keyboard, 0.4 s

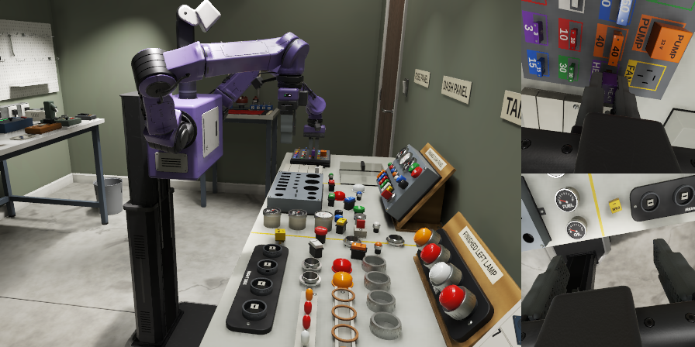R 75 217 1076, 0 100 0, -17 0 -99, 94. L 248 455 1870, 0 100 0, 99 0 -16, 14. Base. Camera 520, 0 29 96, 100 -1 0

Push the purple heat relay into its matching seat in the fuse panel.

L> f12 x14
